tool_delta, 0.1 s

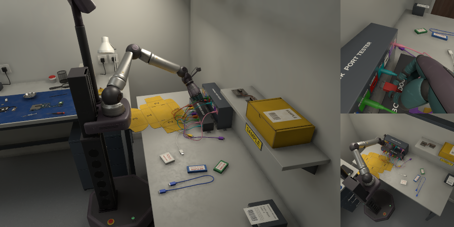R 190 836 1503, 49 87 7, 16 -1 -99, 5, tips 16 32 125, 16 58 126, 7 45 63, -10 43 56, -22 41 51. Base. Camera 1819, -2 53 85, 100 4 0

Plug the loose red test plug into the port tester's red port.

R502500505500500500495t501508498i501492497m500500501r500499501l500500500 B500500500
